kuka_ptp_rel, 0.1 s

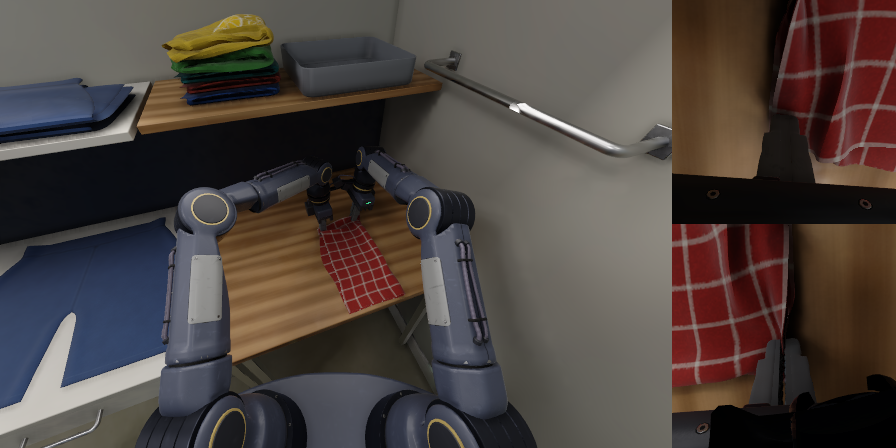R joints -12 66 -1 41 -8 79 -95, 642 -59 785, -7 18 -98, 94 34 0, 2. L joints -1 64 35 57 -49 78 -33, 605 47 774, -2 -4 -100, -94 -34 3, 0. Torso joints 369. Base. Head 0 47. Camera 53 0 1382, 68 0 -73, 0 -100 0

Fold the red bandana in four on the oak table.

R: GRIP(1.2)
L: PTP_REL {A1 -0.21, A2 0.41, A3 0.00, A4 -0.88, A5 0.22, A6 0.73, A7 -0.36}
L: GRIP(2.1)
